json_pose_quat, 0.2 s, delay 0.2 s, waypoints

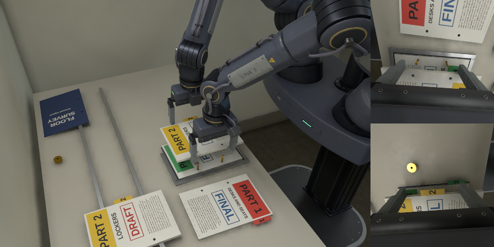R 462 -145 833, 1 -3 -100, -100 4 -1, 110. L 468 22 829, 0 1 -100, 100 -4 0, 110. Base. Camera 820 605 1510, -32 -69 -65, -91 42 0
{"right": {"position": [0.462, -0.145, 0.833], "rotation": [0.008, 0.693, -0.721, 0.012], "gripper": 0.110}, "left": {"position": [0.468, 0.022, 0.829], "rotation": [0.005, -0.721, -0.693, -0.002], "gripper": 0.110}, "base": [0.000, 0.000, 0.000]}

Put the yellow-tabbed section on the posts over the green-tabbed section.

{"right": {"position": [0.464, -0.141, 0.833], "rotation": [-0.001, 0.694, -0.720, 0.003]}, "left": {"position": [0.469, 0.015, 0.830], "rotation": [0.002, -0.721, -0.693, -0.001]}}
